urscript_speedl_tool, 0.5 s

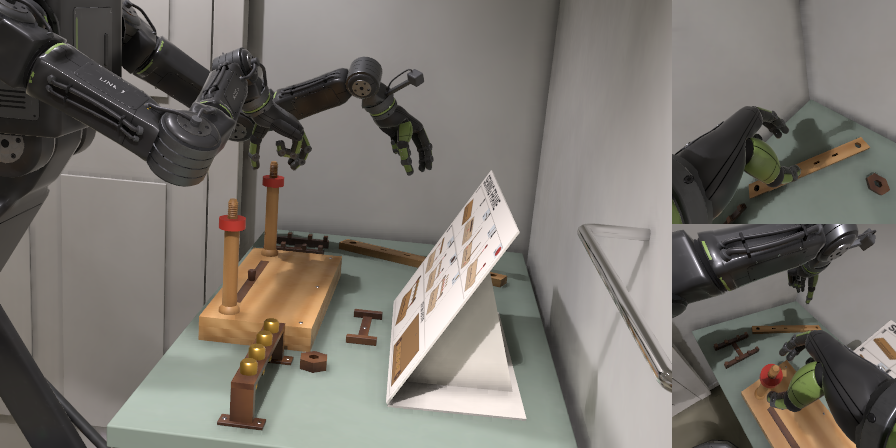R -96 319 1644, -10 95 29, 92 -2 40, 60, tips 15 10 124, 24 85 126, 7 84 125, -10 41 65, -21 39 59. L 191 336 1783, 29 94 -19, -53 -1 -85, 54, tips 15 -13 124, 24 -81 125, 7 -81 125, -10 -41 66, -22 -39 59. Base. Camera 547, 2 25 97, 100 -7 0

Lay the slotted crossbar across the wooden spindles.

speedl(in_tool([-0.176, -0.035, -0.045, 0.05, -0.12, -0.23]), a=5) # right
rq_move(96) # right
set_thumb([0.000, 0.000, 0.000]) # right
set_index([0.000, 0.000, 0.000]) # right
set_middle([0.000, 0.000, 0.000]) # right
set_ring([0.000, -0.003, 0.002]) # right
set_little([0.000, 0.000, 0.000]) # right
speedl(in_tool([-0.074, -0.007, 0.180, 0.01, 0.00, 0.00]), a=5) # left
rq_move(112) # left
set_thumb([0.000, 0.000, 0.000]) # left
set_index([0.000, 0.000, 0.000]) # left
set_middle([0.000, 0.000, 0.000]) # left
set_ring([0.000, 0.000, 0.000]) # left
set_little([0.000, 0.000, 0.000]) # left
set_base([0.000, 0.000, 0.000])
